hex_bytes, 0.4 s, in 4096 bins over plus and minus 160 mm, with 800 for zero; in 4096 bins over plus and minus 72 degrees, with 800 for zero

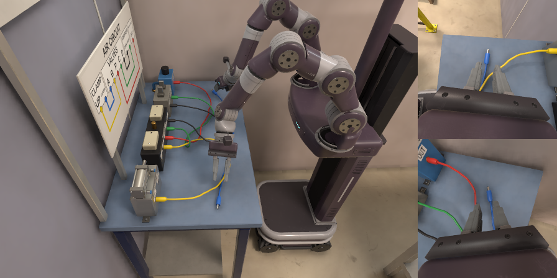R 39 715 1101, -34 74 58, 87 2 49, 28. L 26 713 541, -10 74 -66, -99 -1 14, 28. Base. Camera 787, -1 70 72, 100 2 0

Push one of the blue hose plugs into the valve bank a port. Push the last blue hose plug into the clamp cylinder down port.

80A84EAB07FA7FE7FEB4A7FA808AB3800800800B4C800800800
